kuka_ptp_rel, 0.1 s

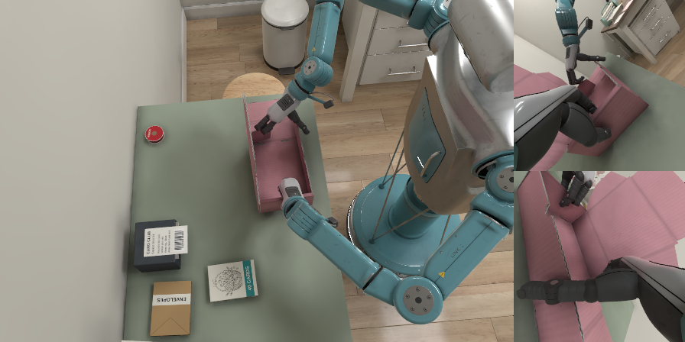R joints 103 44 -113 117 28 -49 63, 550 -133 52, 29 -9 -95, 79 58 19, 71, tips 94 -17 87, 23 66 97, 5 70 102. L joints 77 44 -75 96 97 -48 -50, 536 109 47, 21 -13 -97, -6 99 -14, 2, tips 14 -31 124, 18 -49 122, 6 -47 62. Torso joints 245. Base. Camera 603 563 1143, 0 -45 -89, -100 8 -4

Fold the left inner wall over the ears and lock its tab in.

R: GRIP(69.6)
L: PTP_REL {A1 -1.20, A2 0.42, A3 0.99, A4 -0.15, A5 1.59, A6 0.88, A7 -1.59}
L: GRIP(0.0)
